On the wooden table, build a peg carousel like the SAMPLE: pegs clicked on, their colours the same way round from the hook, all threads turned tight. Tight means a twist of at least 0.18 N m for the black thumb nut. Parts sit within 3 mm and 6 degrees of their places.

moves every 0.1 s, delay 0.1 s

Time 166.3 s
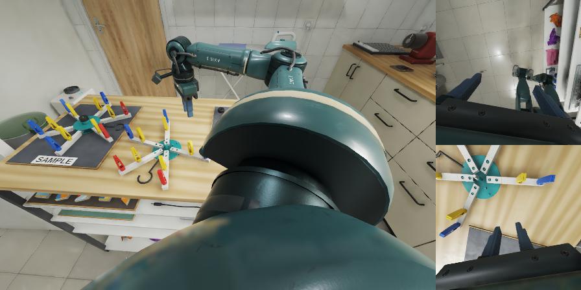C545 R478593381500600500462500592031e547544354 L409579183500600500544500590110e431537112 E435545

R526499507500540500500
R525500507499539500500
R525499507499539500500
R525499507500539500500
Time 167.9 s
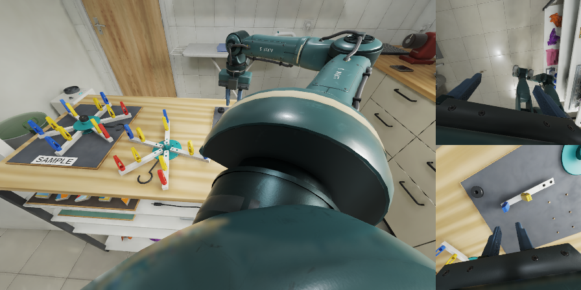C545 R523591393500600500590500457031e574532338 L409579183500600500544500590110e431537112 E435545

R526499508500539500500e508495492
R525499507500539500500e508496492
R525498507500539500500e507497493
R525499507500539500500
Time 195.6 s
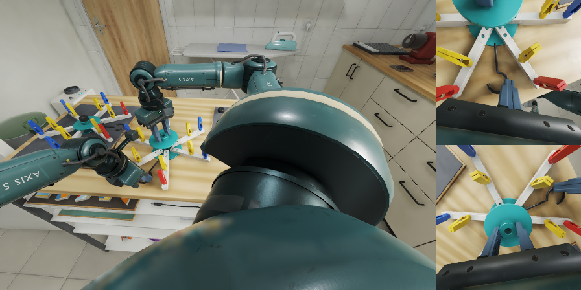C545 R456602357500600500445500416033e531548358 L449615322524592531580500440000e424534237 E435545

R500518501
R500520500
R499517500
R499515501
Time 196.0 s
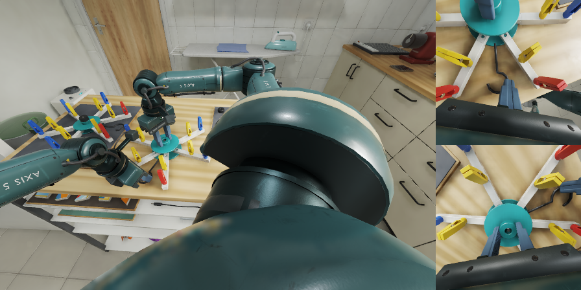C545 R456608356500600500445500416033e531549358 L449615322524592531580500440000e424534237 E435545

R500513501
R500507500
R500503500
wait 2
R500502500500500500515
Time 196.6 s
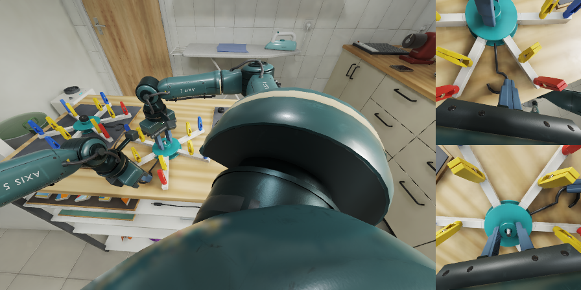C545 R456612357500600500445500416033e531551358 L449615322524592532580500440000e424534237 E435545

hold
hold
hold
R500494500
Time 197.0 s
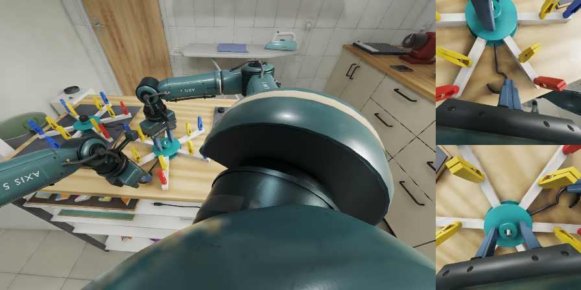C545 R456612357500600500445500416048e531551357 L449615322524592531580500440000e424534237 E435545

R500484501
R500470501
R501457502
R508457511500506500500
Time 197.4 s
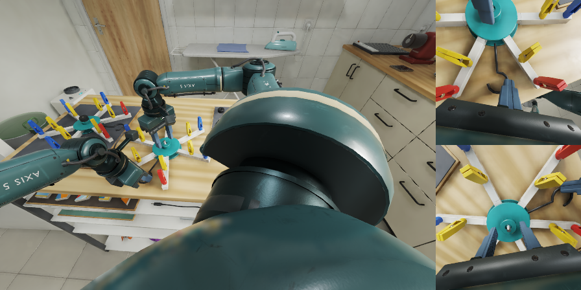C545 R456605357500600500445500416048e531549358 L449615322524592531580500440000e424534237 E435545

R520470526500514500500
R530486537500520500500
R534499543500520499500
R535507544500519499500
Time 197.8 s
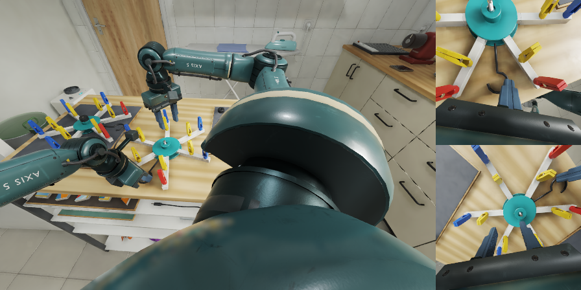C545 R464592366499600500431500427048e538545357 L449615322524592531580500440000e424534237 E435545

R536509545500520500500
R536509544500520500500
R536509545500520500500
R536509545500520500500
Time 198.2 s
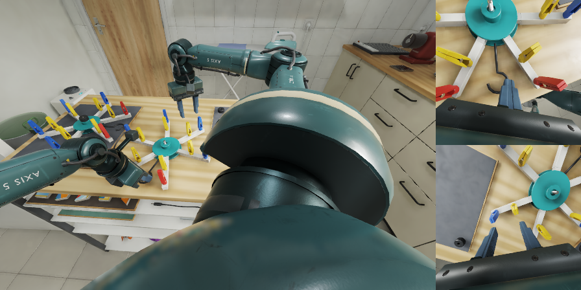C545 R479595384500600500413500450048e548543354 L449615322524592531580500440000e424534237 E435545

R536508544500520500500
R535508543500518500500
R535509544501515500500
R535511544501513499500
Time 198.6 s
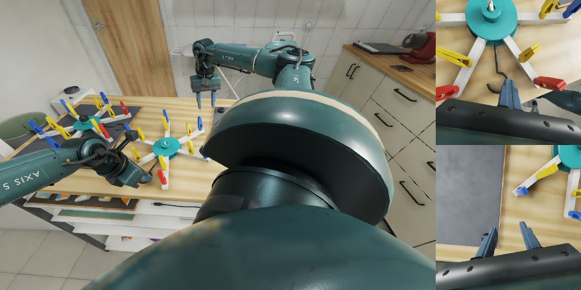C545 R495598403500600499403499477048e551542353 L449615322524592531580500440000e424534237 E435545

R533515541500511499500
R524519531500508500500
R512522516501504500500
R503518506
